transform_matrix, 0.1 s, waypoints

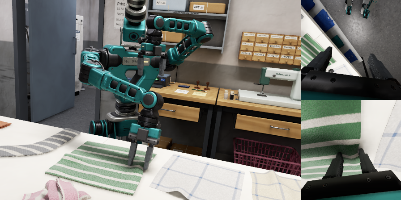R 640 -226 18, 19 -26 -95, 68 73 -6, 42. L 344 -44 271, 0 0 -100, 0 100 0, 94. Camera 1317 -586 415, -85 48 -23, 47 88 9
right matrix: -0.709 0.680 0.188 0.640 0.632 0.731 -0.258 -0.226 -0.312 -0.064 -0.948 0.018; gripper: 0.042
left matrix: -1.000 -0.001 0.000 0.344 -0.001 1.000 -0.001 -0.044 0.000 -0.001 -1.000 0.271; gripper: 0.094

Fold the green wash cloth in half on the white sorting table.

right matrix: -0.715 0.675 0.182 0.638 0.628 0.735 -0.257 -0.230 -0.308 -0.069 -0.949 0.016
left matrix: -1.000 -0.001 0.000 0.344 -0.001 1.000 0.000 -0.044 0.000 0.000 -1.000 0.271
